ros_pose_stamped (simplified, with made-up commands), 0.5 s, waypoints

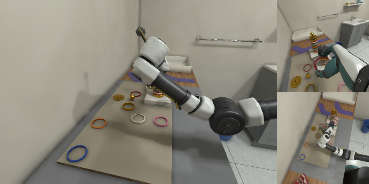R 605 -455 233, 43 -55 -72, -72 -69 10, 62, tips 16 8 124, 24 85 126, 6 87 125, -10 41 62, -21 40 56. Base. Camera 577 180 438, 11 -88 -45, -99 -14 2
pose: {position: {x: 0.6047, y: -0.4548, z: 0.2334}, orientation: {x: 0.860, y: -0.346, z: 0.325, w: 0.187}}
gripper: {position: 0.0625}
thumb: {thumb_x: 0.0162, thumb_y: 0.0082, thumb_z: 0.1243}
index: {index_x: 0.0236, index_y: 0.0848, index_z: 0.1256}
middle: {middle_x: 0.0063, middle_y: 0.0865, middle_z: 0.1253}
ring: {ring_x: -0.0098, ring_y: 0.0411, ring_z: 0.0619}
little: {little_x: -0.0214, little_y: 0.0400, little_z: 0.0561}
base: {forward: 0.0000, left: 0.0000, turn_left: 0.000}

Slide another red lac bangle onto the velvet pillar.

pose: {position: {x: 0.5581, y: -0.5437, z: 0.2842}, orientation: {x: 0.859, y: -0.347, z: 0.326, w: 0.187}}
gripper: {position: 0.0478}
thumb: {thumb_x: 0.0159, thumb_y: 0.0115, thumb_z: 0.1243}
index: {index_x: 0.0236, index_y: 0.0850, index_z: 0.1256}
middle: {middle_x: 0.0058, middle_y: 0.0835, middle_z: 0.1250}
ring: {ring_x: -0.0099, ring_y: 0.0412, ring_z: 0.0618}
little: {little_x: -0.0211, little_y: 0.0401, little_z: 0.0562}
base: {forward: 0.0001, left: 0.0001, turn_left: 0.000}
